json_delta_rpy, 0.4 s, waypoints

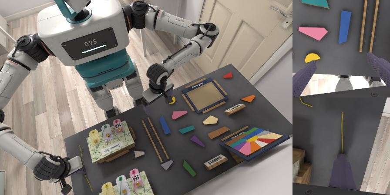R 519 -278 812, 0 1 -100, 11 -99 -1, 0. L 378 190 908, 0 0 -100, 26 -96 0, 128. Base. Camera 680 73 1598, -47 10 -88, 36 93 -9

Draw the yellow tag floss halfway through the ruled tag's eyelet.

{"right": {"position": {"x": -9.2, "y": 0.6, "z": 24.0}, "rotation": {"roll": 0.0, "pitch": 0.2, "yaw": 0.0}}, "left": {"position": {"x": 0.2, "y": 0.0, "z": 0.0}}}
